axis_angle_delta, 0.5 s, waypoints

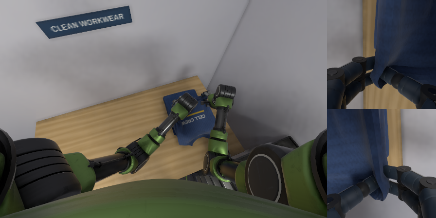R 573 -276 186, 68 21 -70, 67 20 71, 0, tips 0 -8 141, 12 8 144, -12 9 144. L 514 -83 187, 68 21 -70, -67 -21 -71, 0, tips 0 5 140, 12 -9 145, -12 -10 146. Base. Head 0 62. Camera 97 -2 923, 47 0 -88, 0 -100 0

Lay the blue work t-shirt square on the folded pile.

right position: 7.1 2.3 -6.2; rotation: -0.31 0.95 0.02 17.4; gripper: 0.0; thumb: 0.0 2.3 -1.4; index: 0.0 -1.9 -1.0; middle: 0.0 -2.0 -1.0
left position: 7.1 2.3 -6.2; rotation: -0.30 0.95 0.01 17.7; thumb: 0.0 -2.1 -1.3; index: 0.0 2.2 -1.2; middle: 0.0 2.3 -1.2
base: 0.0 0.0 0.0
head: -0.1 0.0
